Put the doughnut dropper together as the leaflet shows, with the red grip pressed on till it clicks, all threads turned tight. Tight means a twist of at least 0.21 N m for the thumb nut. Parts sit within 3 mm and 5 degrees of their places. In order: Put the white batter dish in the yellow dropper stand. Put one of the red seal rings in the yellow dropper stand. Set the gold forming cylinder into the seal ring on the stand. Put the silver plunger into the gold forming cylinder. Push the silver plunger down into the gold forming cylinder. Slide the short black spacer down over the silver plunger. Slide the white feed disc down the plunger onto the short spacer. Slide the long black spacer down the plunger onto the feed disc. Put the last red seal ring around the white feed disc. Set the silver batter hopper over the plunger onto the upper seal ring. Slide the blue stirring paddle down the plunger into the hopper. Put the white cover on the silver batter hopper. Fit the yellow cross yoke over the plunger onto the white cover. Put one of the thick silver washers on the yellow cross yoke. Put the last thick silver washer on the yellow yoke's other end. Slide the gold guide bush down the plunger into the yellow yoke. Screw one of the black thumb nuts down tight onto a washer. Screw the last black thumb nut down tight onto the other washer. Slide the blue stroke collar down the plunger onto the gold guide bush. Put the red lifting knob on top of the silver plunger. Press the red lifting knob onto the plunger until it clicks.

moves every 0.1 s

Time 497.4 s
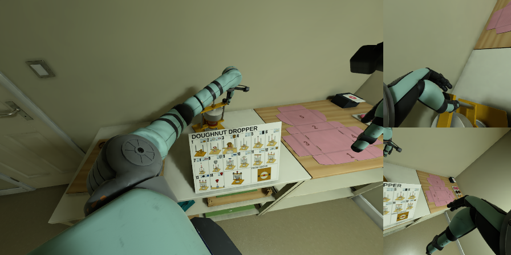C544 R576543289500600500578500562081t513490603i518589604m503590605e590491206 L551602414499600500476499403029t512483605i518443605m504440605e487576347 E552541

L490498517m500502500
L486498508i499497500m500498500
L488499497
L492498490
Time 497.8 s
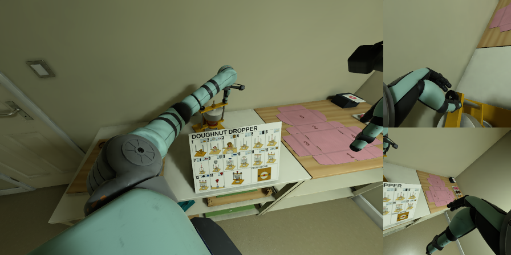C544 R576543289500600500578500562081t513490603i518589604m503590605e590491207 L546603417500600500476500403033t515485605i517439605m504439605e485575347 E552541

L496498491t495496499i500499500
Lt498498499
Lt500499500
hold
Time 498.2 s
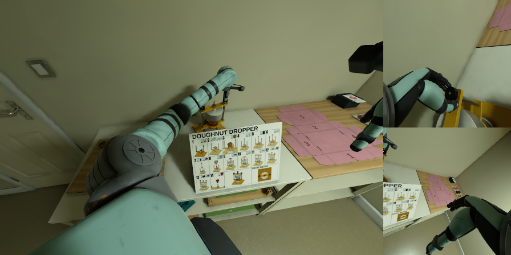C544 R576543289500600500578500562081t513490603i518589604m503590605e590491206 L546603415500600500476500403031t512482604i518438605m504439605e484577347 E552541

hold
hold
hold
L500497498t500497500i500503500m500502500
Lt500495500i500505500m500504500
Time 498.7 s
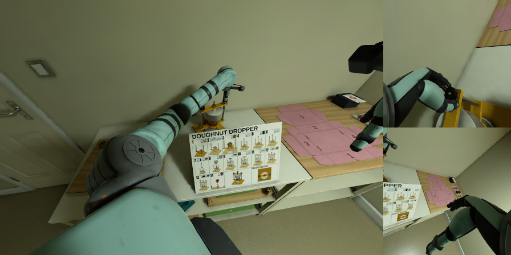C544 R576543289500600500578500562081t513490603i518589604m503590605e590491206 L546602415500600500476500403031t513482604i518439605m504439605e484576347 E552541

Li500505500
Lt500496500i501500500m500504500
L500498498t501492498i500506498m500502499
Lt503474490i499518494m500508497
L500498498500501500500t504466485i499523492m500511496
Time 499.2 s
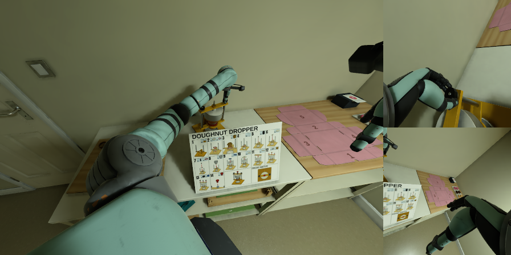C544 R576543289500600500578500562081t513490603i518589604m503590605e590491206 L546602415500600500476500403023t513478604i518442605m504442605e484576347 E552541

L500498498500506500500t504467485i499523492
L499498499500512499500i499523491m500512496
L499498499501515499500
L499498499501516500500t504464481i497524489m501513495
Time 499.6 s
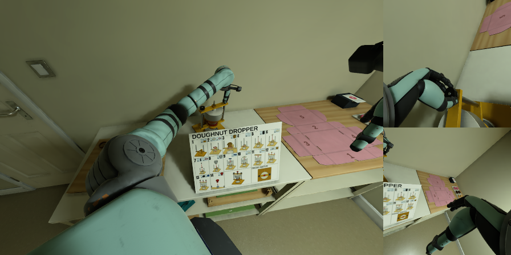C544 R576543289500600500578500562081t513490603i518589604m503590605e590491207 L546602415500600500462500408019t514476604i522445605m502443604e481577348 E552541

L499498499500515500500t504460477i495525488m502514494
L500498499500515500500t503458474i495528486m502515494
L500498498500516500500
L499498498500515500500
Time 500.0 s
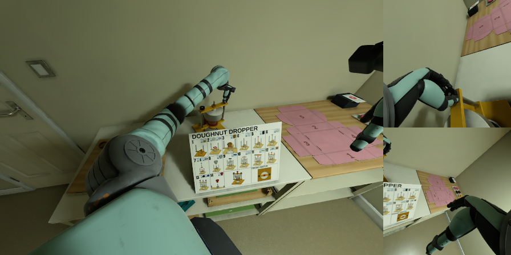C544 R576543289500600500578500562081t513490603i518589604m503590605e590491207 L546602415500600500441500419019t518475604i518444605m503444605e479576348 E552541

L499498499500515500500
L499497499500516500500
L500497498500516500500
L500498497500514500500t496459475i499530485m501513494
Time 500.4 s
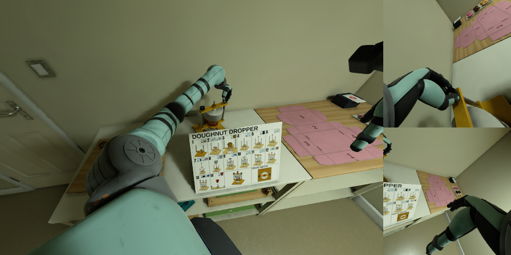C544 R576543289500600500578500562081t513490603i518589604m503590605e590491206 L546602415500600500424500435018t521475604i517444605m503445604e480575348 E552541

L500497497500509500500
hold
Lt494459475
hold
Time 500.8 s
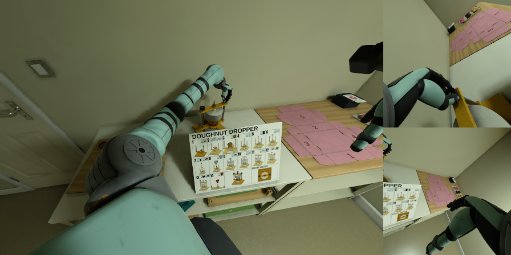C544 R576543289500600500578500562081t513490603i518589604m503590605e590491206 L546602415500600500419500441018t521475604i517444605m503445604e480575348 E552541

L500498498500501500500
L499498498500506500500
L499498498500512500500t494459474i499529485
L500498498500514500500
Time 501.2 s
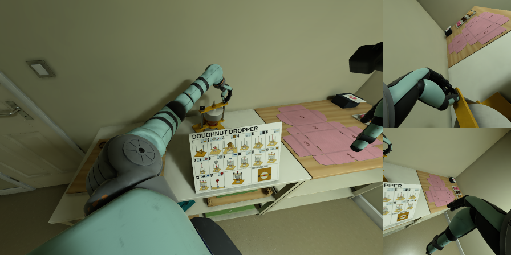C544 R576543289500600500578500562081t513490603i518589604m503590605e590491206 L546602415500600500415500448018t520475604i517444605m503445604e481574349 E552541

L500498498500513500500t493459474m501514493
L500498498500509500500
hold
hold
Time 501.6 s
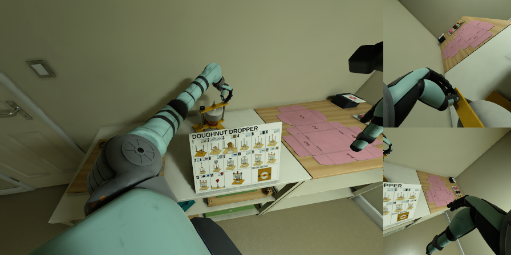C544 R576543289500600500578500562081t513490603i518589604m503590605e590491207 L546602415501600500409500459018t518475604i518444605m502445604e483572349 E552541

Lt493459474
hold
L500498499500506500500
L500498499500512501500
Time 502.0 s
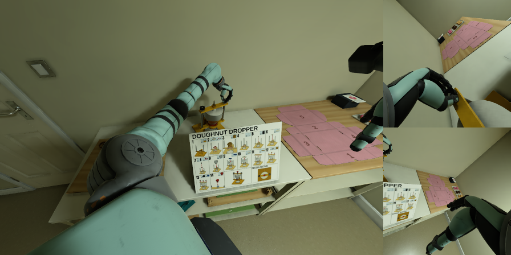C544 R576543289500600500578500562081t513490603i518589604m503590605e590491207 L546602415501600500408500462018t517475604i518444605m502444604e484572349 E552541

L500498499500515501500
L499498499500514500500
L500497499500509500500
Li498529486m503515493
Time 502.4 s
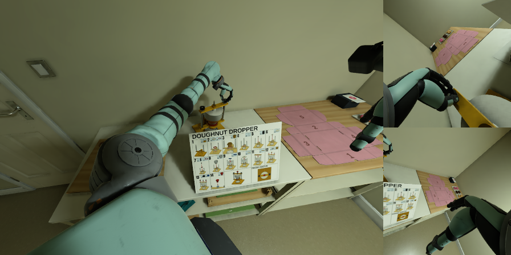C544 R576543289500600500578500562081t513490603i518589604m503590605e590491207 L546602415500600499402500478017t517475604i519447604m502444604e489567350 E552541

Lt494459475i498525488m503516492
L499498501
Lt496466482i498518492m501513494
Lt496488496i500506498m500505499
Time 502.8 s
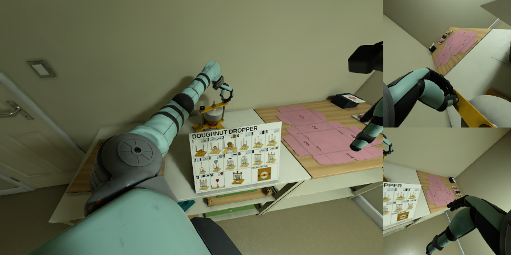C544 R576543289500600500578500562081t513490603i518589604m503590605e590491208 L546602415500600499402500479017t517475604i519448604m504443604e489566350 E552541

Lt500501500i500499500m499500500
Lt499501500i499499500m500499500
Lt498501500i499499500m500498500
Lt497501500i499498500m500497500
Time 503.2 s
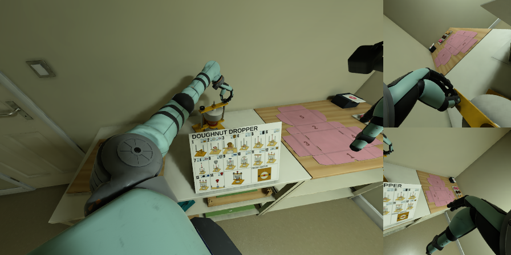C544 R576543289500600500578500562081t513490603i518589604m503590605e590491207 L546602415500600499402500479022t519478604i520446604m503442605e489566349 E552541

Lt496506499i499494500m500494500
Lt494511500i499488501m500491501
Lt494511500i499487501m500494501
Lt497505500i498493500m500498500
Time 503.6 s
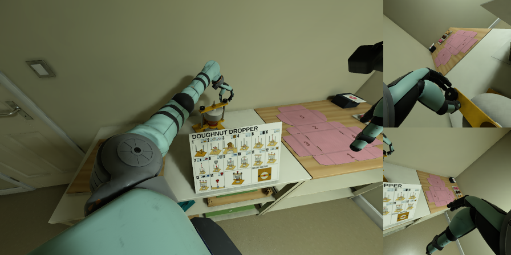C544 R576543289500600500578500562081t513490603i518589604m503590605e590491206 L546603415500600499402500479040t514487604i519435605m503434605e489566349 E552541

Lt499500501i499499500
Li499502500
Lt500498500
Lt500499500m500499500
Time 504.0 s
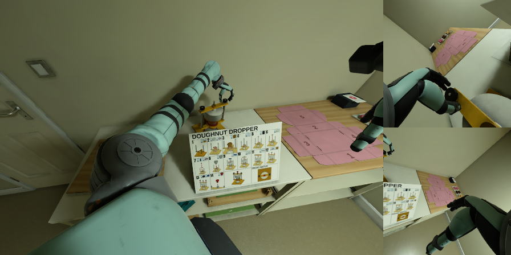C544 R576543289500600500578500562081t513490603i518589604m503590605e590491206 L546602415500600499402500479040t513487605i518434605m503435605e489566349 E552541

hold
hold
L499496498
L499488498
L496481497
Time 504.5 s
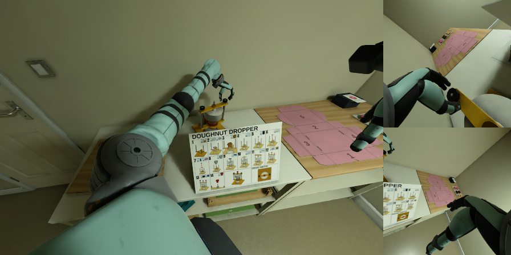C544 R576543289500600500578500562081t513490603i518589604m503590605e590491206 L546600415500600499402500479040t513487605i518434605m503434605e489565349 E552541

L485484497
L473492498501499500500
L461499500500496500500
L452504501500493500500
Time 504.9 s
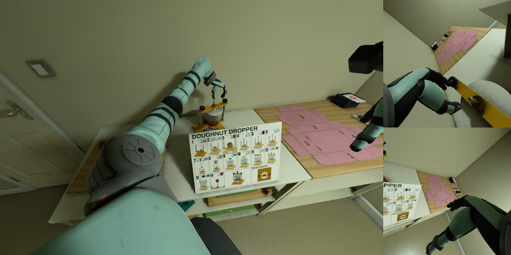C544 R576543289500600500578500562081t513490603i518589604m503590605e590491206 L532598416500600500403500475040t513487605i518434605m503434605e478569350 E552541

L448507501500489500500
L448510501499486500500
L449513500500485500500
L450516498500485500500
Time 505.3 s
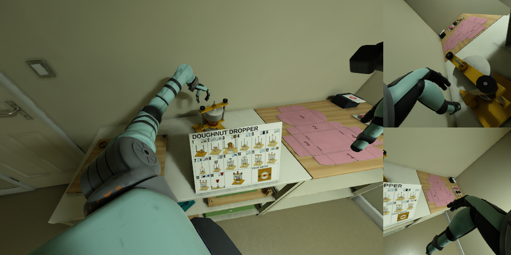C544 R577543289500600500578500562081t513490603i518589604m503590605e591491206 L510603416500600500411500455040t513487605i518434605m503434605e456577347 E552541

L451519495500487500500
L453523493500488500500
L455527490499489500500
L458530487499490500500
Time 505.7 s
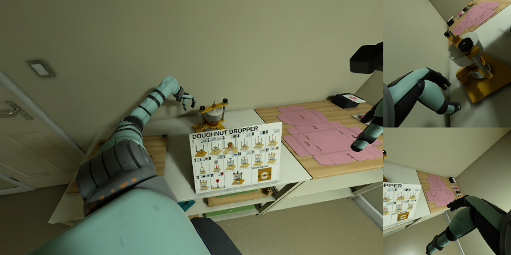C544 R577543289500600500578500562081t513490603i518589604m503590605e591491206 L489615413501600500420500439040t513487605i518434605m503434605e438583339 E552541

L460532486500491501500
L461533485500491501500
L460533485500490500500
L460533485500490500500
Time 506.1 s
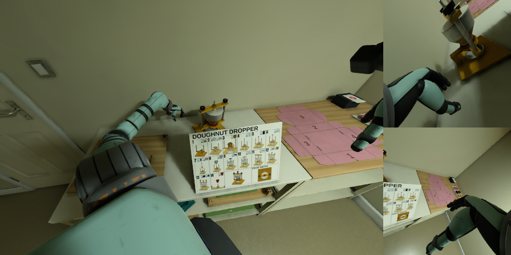C544 R577543289500600500578500562081t513490603i518589604m503590605e591491206 L472630407501600500430501428040t513487605i518434605m503434605e425590327 E552541

L461532485500491500500
L461532485500490501500
L463531486500490501500
L466528487500490500500
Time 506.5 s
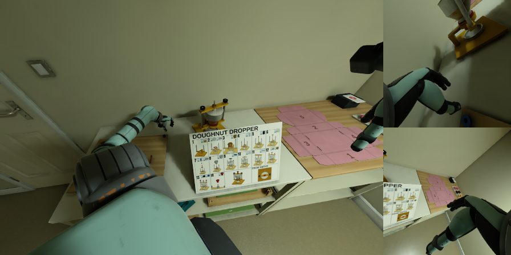C544 R577543289500600500578500562081t513490603i518589604m503590605e591491207 L455645401501600500442500419040t513487605i518434605m503434605e418596315 E552541

L474520490500493500500
L482512492500497501500
L488506494500499501500
L493502496
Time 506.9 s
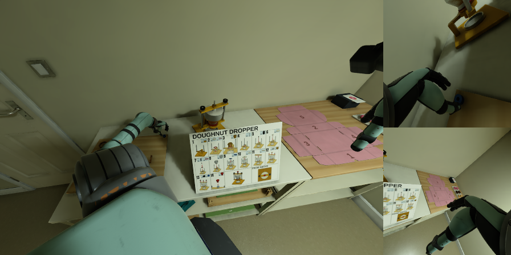C544 R577543289500600500578500562081t513490603i518589604m503590605e591491207 L447651398500600500446500416040t513487605i518434605m503434605e416598310 E552541

hold
hold
hold
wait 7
L499506498t500499500i500501500
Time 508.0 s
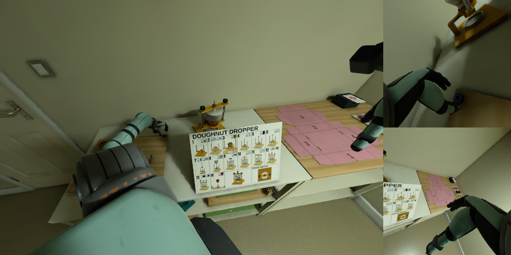C544 R577543289500600500578500562081t513490603i518589604m503590605e591491207 L447651398500600500446500416040t513487605i518434605m503434605e416598309 E552541

L499514498t501489499i500507499m500503500
L500513499t500498500i500502500m500502500
L500509499t500490498i500506499m500504499
L500506498t499503500i500498500m500501500
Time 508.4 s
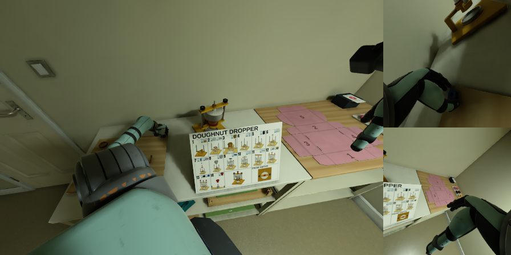C544 R577543289500600500578500562081t513490603i518589604m503590605e591491207 L447657398500600500446500416029t513480604i518440605m503437604e418601309 E552541

L500503498
hold
L500499499
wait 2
Lt500498500i500502500m500502500
Lt500492500i500507500m500508500
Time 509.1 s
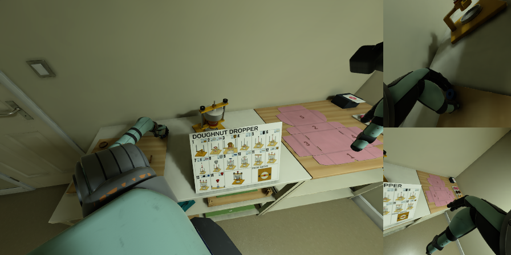C544 R577543289500600500578500562081t513490603i518589604m503590605e591491207 L447658398500600500446500416034t512484604i518437605m503437605e419601309 E552541

Lt500497500i500504500m500503500
Lt501495499
Lt501492498i500504499m500501499
Lm500502500
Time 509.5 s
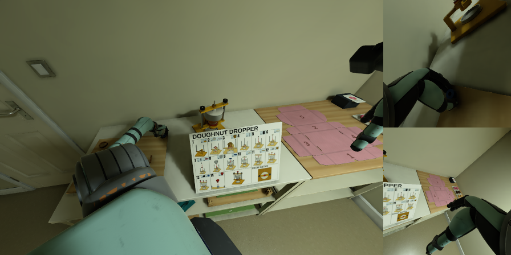C544 R577543289500600500578500562081t513490603i518589604m503590605e591491207 L447658398500600500446500416023t513477604i518442605m503441605e419601309 E552541

hold
Lt499505502i500497501m500503501
Lm500504501
L501496499t500503501i500498501m500499500
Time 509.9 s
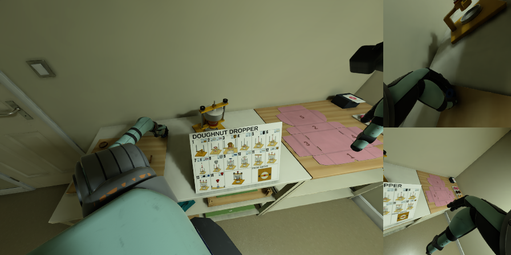C544 R577543289500600500578500562081t513490603i518589604m503590605e591491207 L447658398500600500446500416022t512478604i518442605m503444605e419601309 E552541

L506486502t501495499i500503499m500501499
L513475505t501490498i500507499m500502499
L523467506500498500500i500506499
L531463506500497500500t500500501i500502501m500502501
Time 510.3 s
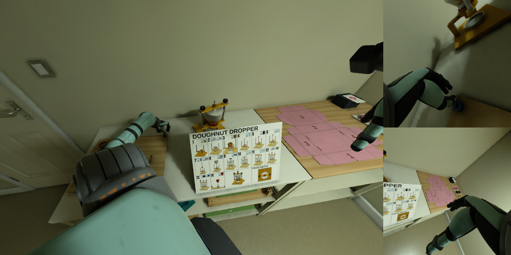C544 R577543289500600500578500562081t513490603i518589604m503590605e591491207 L453649400500600500447500415012t513471603i518447604m503446604e418598312 E552541

L536462505500496500500t500502501i500498501m500500501e506493515
L537462505500496499500t500498500i500501500m500502500
L538462505500496499500t499502501i500501500m500501500
L538462504500496500500
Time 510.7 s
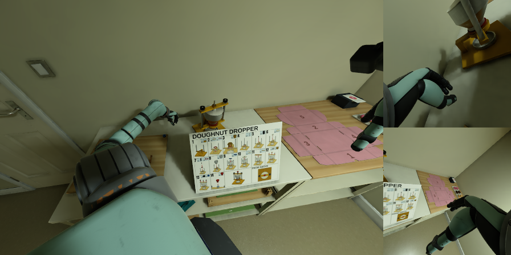C544 R577543289500600500578500562081t513490603i518589604m503590605e591491207 L469633403500600500452500412011t513471604i518447605m503448605e421594320 E552541

L538463504500497500500
L538463504500497499500t500501500
L538462504500496499500
L539462504500496500500
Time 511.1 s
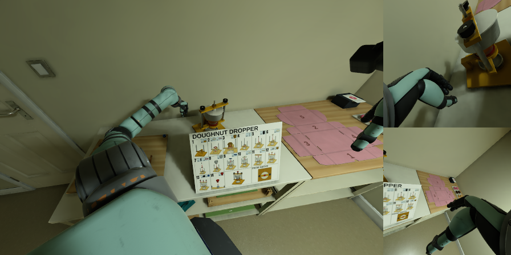C544 R577543289500600500578500562081t513490603i518589604m503590605e591491207 L486617406500600500457500410014t513474605i518447605m503448605e428588331 E552541

L539464504500496500500e528487524
L540465502500496500500e531489522
L541466500500495499500
L542467499501493499500
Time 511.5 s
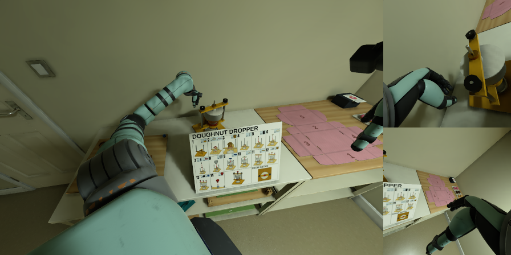C544 R577543289500600500578500562081t513490603i518589604m503590605e591491206 L504602408500600499464499407014t513474605i518447605m503448605e441581341 E552541

L541471498501492500500
L537476496500492500500
L529482496500493499500
L520488497500495499500
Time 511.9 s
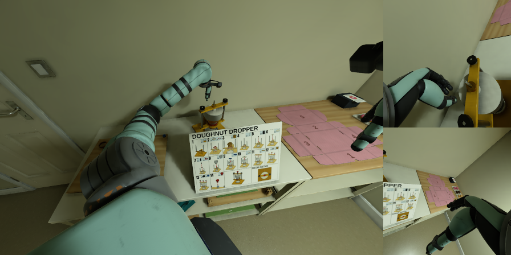C544 R576543289500600500578500562081t513490603i518589604m503590605e590491206 L520592407500600500476500403014t513474605i518447605m503448605e456577347 E552541

L512493498
L506497499500499500500
L502498499
hold
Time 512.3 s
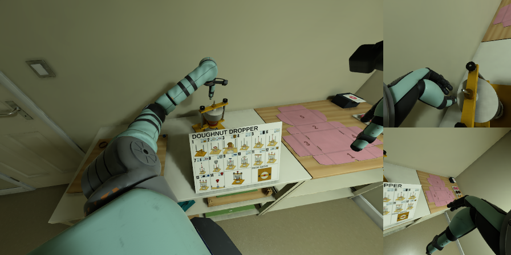C544 R576543289500600500578500562081t513490603i518589604m503590605e590491206 L524591407500600499478499402014t513474605i518447605m503448605e460576348 E552541

hold
hold
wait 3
L504501495502500497500
L508503492503500495500
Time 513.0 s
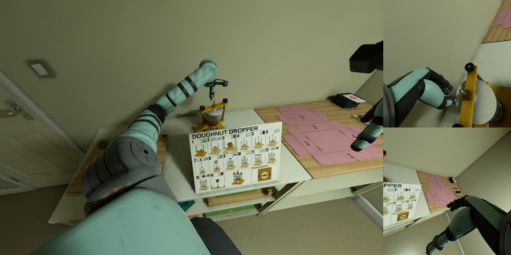C544 R576543289500600500578500562081t513490603i518589604m503590605e590491206 L526592406504600502478503402014t513474605i518447605m503448605e459578347 E552541

L508503493502500495500
L506502494501500496500
L504500495501500498500
L503500497501500499500
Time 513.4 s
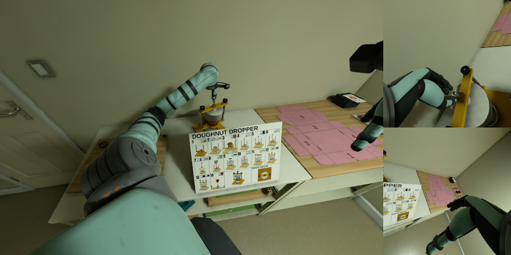C544 R576543289500600500578500562081t513490603i518589604m503590605e590491206 L528593405507600503478505403014t513474605i518447605m503448605e459579347 E552541

L501501498
L500501498
L500502498
L500502498
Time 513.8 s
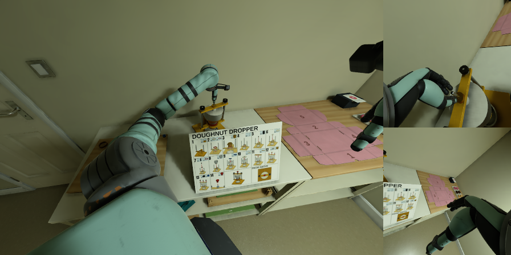C544 R576543289500600500578500562081t513490603i518589604m503590605e590491206 L528595405508600503478505403014t513474605i518447605m503448605e459580347 E552541

L499502498
L499501499
L500500499
hold
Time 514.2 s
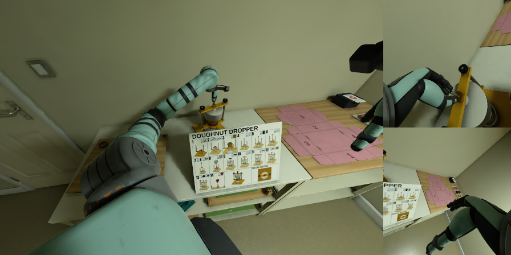C544 R576543289500600500578500562081t513490603i518589604m503590605e590491206 L528596405508600503478505403014t513474605i518447605m503448605e459581346 E552541

hold
hold
L500505498i500501500
L500511498
L499510498
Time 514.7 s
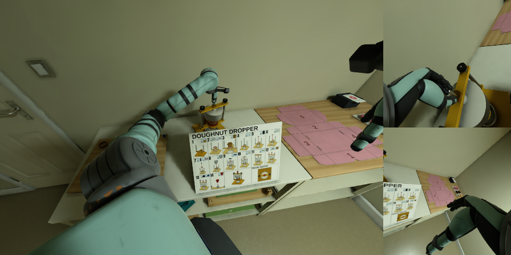C544 R576543289500600500578500562081t513490603i518589604m503590605e590491206 L528599405508600503478505403014t513474605i518447605m503448605e458582346 E552541

L499507498
L500505498
L500503498
hold
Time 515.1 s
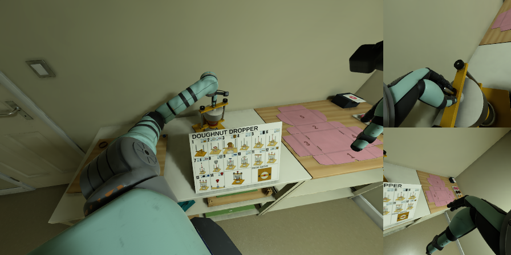C544 R576543289500600500578500562081t513490603i518589604m503590605e590491206 L528602405508600503478505403014t513474605i518447606m503448605e458583345 E552541

hold
Lt500503500i500499500m500497500
Lt500508500i500493500m500490500
Lt500510500i500489500m501486500
Lt500508500m501487500
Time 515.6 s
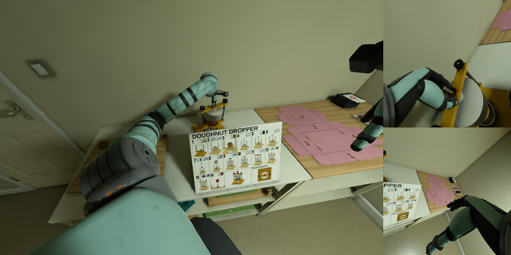C544 R576543289500600500578500562081t513490603i518589604m503590605e590491207 L528602405508600503478505403027t513480605i518441606m503440605e458583345 E552541

Li500495500m500495500
Li500499500m500501500
hold
hold
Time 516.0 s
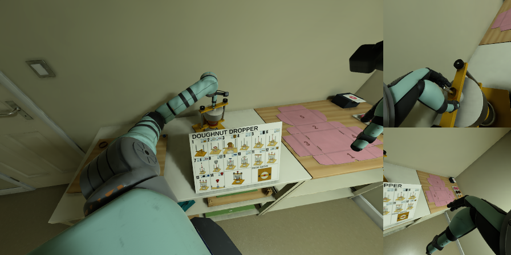C544 R576543289500600500578500562081t513490603i518589604m503590605e590491206 L528602405508600503478505403035t512484605i518436606m504436605e458583345 E552541

L500496499m500501500
L499485499
L499474499
L497473499500501500500
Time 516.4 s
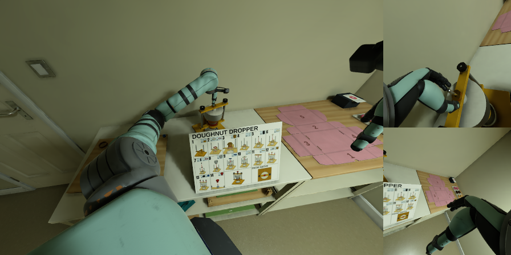C544 R576543289500600500578500562081t513490603i518589604m503590605e590491206 L528597405508600503478505403035t512484605i518436606m504436605e459581346 E552541

L493479500500501501500
L485489501500501501500
L477499501499502501500
L466506502500507502500
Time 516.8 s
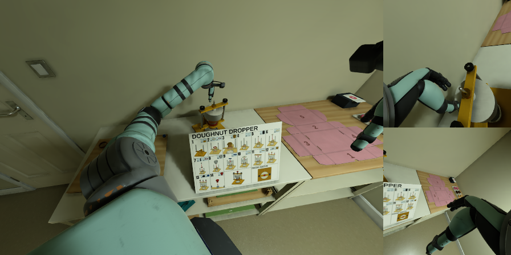C544 R576543289500600500578500562081t513490603i518589604m503590605e590491207 L521593406506600503476504403035t512484605i518436606m504436605e454578346 E552541

L456511502501512502500e462506487
L452514501501513501500e461509483
L451516500501513501500
L452519499501511502500
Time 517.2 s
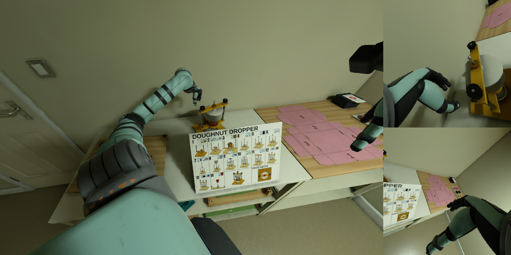C544 R576543289500600500578500562081t513490603i518589604m503590605e591491206 L501599407505600503458505410035t512484605i518436606m504436605e436581339 E552541

L454523497501509502500
L457527495500506501500
L459530494
L461533493499500502500
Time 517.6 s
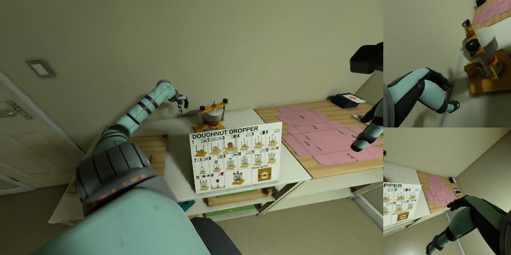C544 R577543289500600500578500562081t513490603i518589604m503590605e591491207 L482612405504600503449505414035t512484605i518436606m504436605e424587328 E552541

L464535491e488519476
L465536490
L464536490499500501500
L464536491
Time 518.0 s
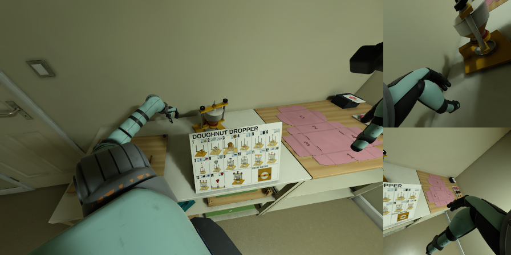C544 R577543289500600500578500562081t513490603i518589604m503590605e591491207 L466629402503600502449503414035t512484605i518436606m504436605e419595317 E552541

L466536491499501501500
L468534491499501502500
L472531492500501502500
L480525494500502501500
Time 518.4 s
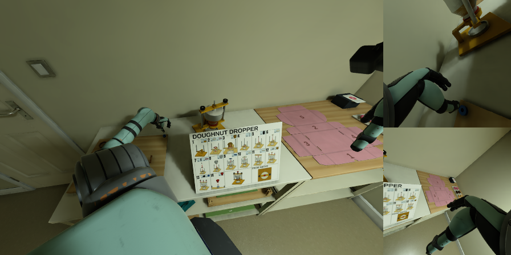C544 R577543289500600500578500562081t513490603i518589604m503590605e591491207 L452645398501600500448501415035t512484605i518436606m504436605e417599309 E552541

L487517496500503501500
L493509497
L497504498500501500500
L499501498
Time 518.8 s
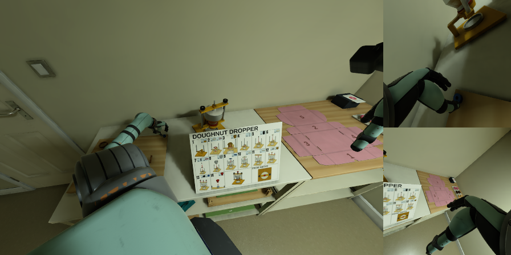C544 R577543289500600500578500562081t513490603i518589604m503590605e591491207 L448651397500600500445500416035t512484605i518436606m504436605e417600308 E552541

hold
L500498499
hold
hold
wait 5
